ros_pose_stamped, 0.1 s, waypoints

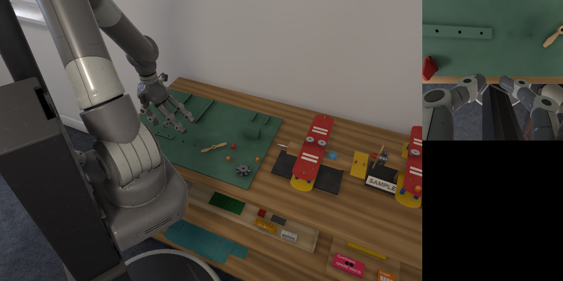R 282 361 902, 5 -8 -100, 51 -85 9, 20, tips 0 -23 176, 30 125 156, 0 20 178, -30 121 160. Base. Camera -50 -518 1636, 40 63 -67, 84 -55 -2
pose: {position: {x: 0.2822, y: 0.3605, z: 0.9022}, orientation: {x: 0.963, y: 0.266, z: 0.013, w: 0.046}}
gripper: {position: 0.0198}
thumb: {thumb_x: 0.0000, thumb_y: -0.0227, thumb_z: 0.1759}
index: {index_x: 0.0303, index_y: 0.1251, index_z: 0.1564}
middle: {middle_x: 0.0000, middle_y: 0.0204, middle_z: 0.1779}
ring: {ring_x: -0.0303, ring_y: 0.1210, ring_z: 0.1603}
base: {forward: 0.0000, left: 0.0000, turn_left: 0.000}

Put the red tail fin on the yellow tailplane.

pose: {position: {x: 0.1997, y: 0.4595, z: 0.8799}, orientation: {x: 0.914, y: 0.402, z: 0.018, w: 0.043}}
gripper: {position: 0.0202}
thumb: {thumb_x: 0.0000, thumb_y: -0.0223, thumb_z: 0.1761}
index: {index_x: 0.0303, index_y: 0.1250, index_z: 0.1565}
middle: {middle_x: 0.0000, middle_y: 0.0205, middle_z: 0.1781}
ring: {ring_x: -0.0303, ring_y: 0.1259, ring_z: 0.1564}
